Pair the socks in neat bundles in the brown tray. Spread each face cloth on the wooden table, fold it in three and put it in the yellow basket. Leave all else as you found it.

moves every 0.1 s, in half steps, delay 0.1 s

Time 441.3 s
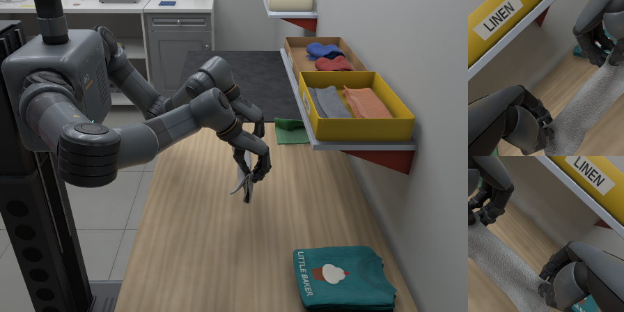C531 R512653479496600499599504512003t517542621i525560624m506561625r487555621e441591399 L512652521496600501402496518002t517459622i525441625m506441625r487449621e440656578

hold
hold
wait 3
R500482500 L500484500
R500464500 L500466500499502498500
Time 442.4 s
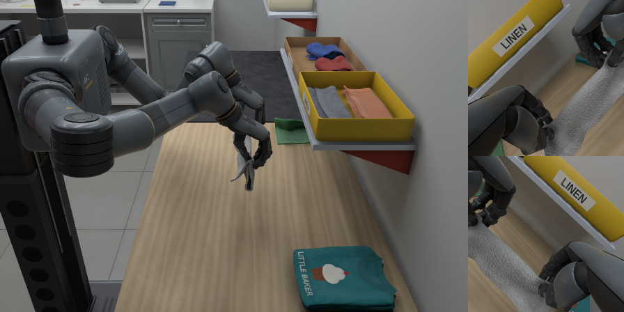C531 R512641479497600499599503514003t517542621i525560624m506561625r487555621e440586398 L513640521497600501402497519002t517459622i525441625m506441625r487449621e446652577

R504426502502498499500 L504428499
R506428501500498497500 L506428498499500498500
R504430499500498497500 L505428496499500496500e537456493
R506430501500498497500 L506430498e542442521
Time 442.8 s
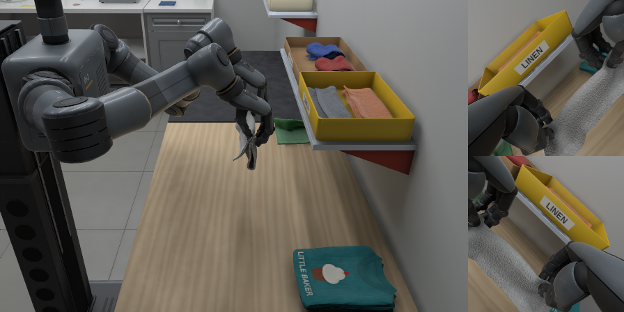C531 R513625479498600500599502515003t517542621i525560624m506561625r487555621e439580399 L514624520498600500402498520002t517459622i525441625m506441625r487449621e455643575

R507430503500500497500 L508430501500500497500e546430536
R510430503500500497500 L511430502499500496500e541428532
R513426501499500496500 L516428501e534432520
R518426497501500494500 L519426499498500497500e529434509
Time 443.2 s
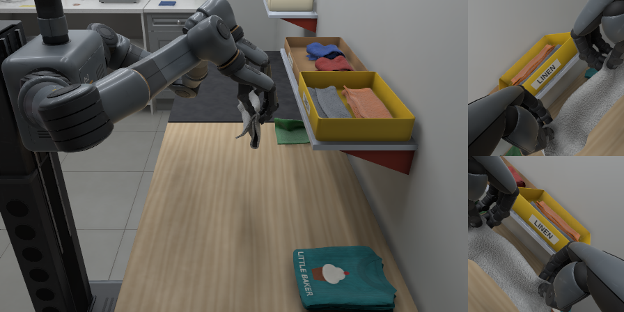C531 R515610479501600500599499515002t517542621i525560624m506561625r487555621e439575400 L516609520501600500402501520002t517459622i525441625m506441625r487449621e464629580

R523426498501500494500t504528485 L523424498498502494500e525430514
R527428500501500494500 L527426500498502494500e522420524
R531430502501498494500 L531434502498500494500e517418527
R533438501 L534440503e512420523
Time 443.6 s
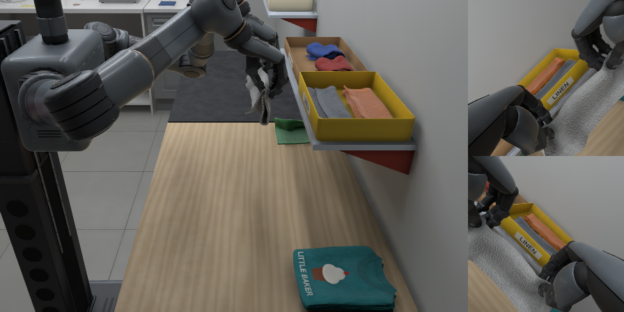C531 R522592479505600501599495515002t517542621i525560624m506561625r487555621e442570404 L522592520505600499402505520002t517459622i525441625m506441625r487449621e470609585

R536450499500500497500 L537450500499500496500e507430517
R539460499 L540458498e504440509
R546468499500500497500 L546468499499500498500e505454496
R553474498 L554476500e505466486
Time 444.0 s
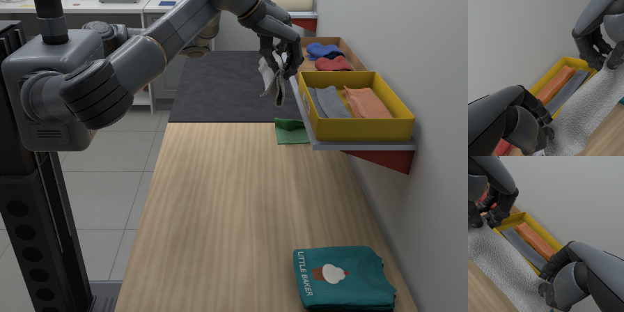C531 R529584479506600501599494515002t517542621i525560624m506561625r487555621e446569407 L529583520506600499402506520002t517459622i525441625m506441625r487449621e471598587

R562478500 L562482500
R567482501 L566482499
R566488499 L566486499
R563490499 L565490497
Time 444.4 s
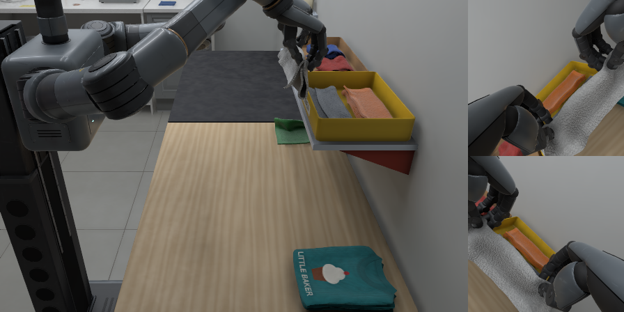C531 R544579479506600501599494516002t517542621i525560624m506561625r487555621e455568417 L545578520506600498402506520002t517459622i525441625m506441625r487449621e473589581

R560496498 L560498498
R556504499 L556506499
R556514499500500500500 L555516497
R553522501 L553524498500500500500
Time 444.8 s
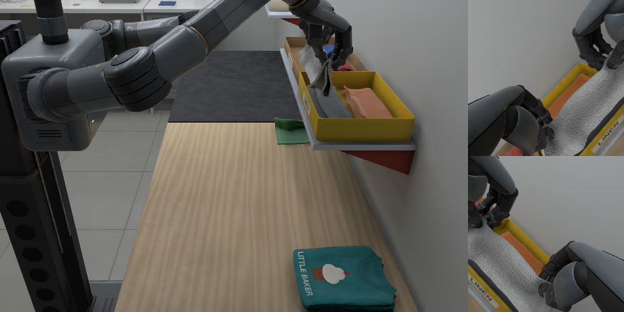C531 R557580479506600501599494516002t517542621i525560624m506561625r487555621e461569425 L557579520506600498402506520002t517459622i525441625m506441625r487449621e473584574

R542528499498500501500 L540530498
R526530498e511508515 L526530498501500502500
R510532500500500500500e503506500 L512530499
R500532500 L500532500
